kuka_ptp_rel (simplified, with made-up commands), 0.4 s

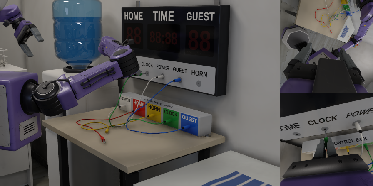R joints 126 52 66 92 35 94 47, 654 -370 1022, 63 -44 -64, -57 -82 0, 13. L joints 156 21 35 77 46 -104 43, 464 60 1150, -22 -67 -71, -19 -69 70, 94. Torso joints 600. Camera -1030 -910 1305, 93 29 -21, 30 -95 0

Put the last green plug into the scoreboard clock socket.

R: PTP_REL {A1 -0.87, A2 -0.57, A3 0.25, A4 -2.33, A5 0.58, A6 -1.41, A7 -0.67}
R: GRIP(0.0)
